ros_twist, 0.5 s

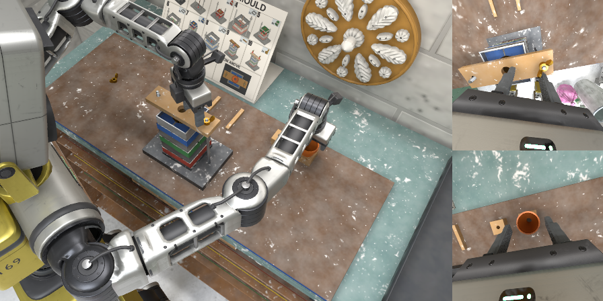R 681 -163 957, 29 8 -95, 28 -96 0, 68. L 424 17 1097, 0 0 -100, -14 -99 0, 50. Base. Camera 96 -516 1893, 34 42 -84, 78 -62 0

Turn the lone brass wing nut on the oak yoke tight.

right_twist: {linear: {x: 0.000, y: 0.000, z: 0.000}, angular: {x: 0.00, y: 0.00, z: 0.00}}
right_gripper: {position: 0.068}
left_twist: {linear: {x: 0.060, y: 0.016, z: -0.001}, angular: {x: 0.00, y: 0.00, z: 0.49}}
left_gripper: {position: 0.050}
cmd_vel: {linear: {x: 0.000, y: 0.000}, angular: {z: 0.000}}
